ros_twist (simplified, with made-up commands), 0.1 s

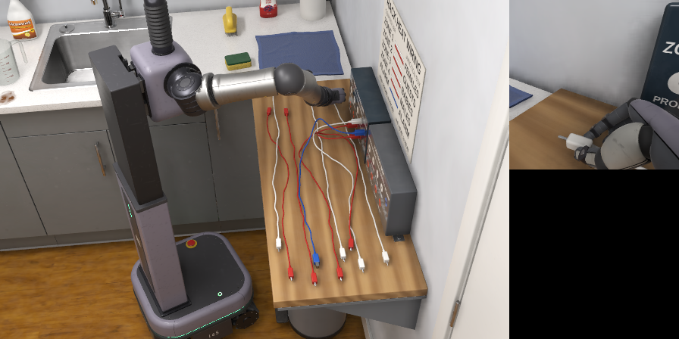R 600 -77 30, 22 68 -71, 95 -31 0, 2, tips 12 28 105, 13 50 106, 6 37 58, -8 34 52. Base. Camera -377 -1566 1328, 30 67 -68, 89 -45 -5

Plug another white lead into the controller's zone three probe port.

twist: {linear: {x: -0.066, y: -0.025, z: 0.137}, angular: {x: -0.01, y: 0.01, z: -0.90}}
gripper: {position: 0.000}
thumb: {thumb_x: 0.000, thumb_y: 0.000, thumb_z: 0.000}
index: {index_x: 0.000, index_y: 0.000, index_z: 0.000}
middle: {middle_x: 0.000, middle_y: 0.000, middle_z: 0.000}
ring: {ring_x: 0.000, ring_y: 0.000, ring_z: -0.011}
cmd_vel: {linear: {x: 0.000, y: 0.000}, angular: {z: 0.00}}
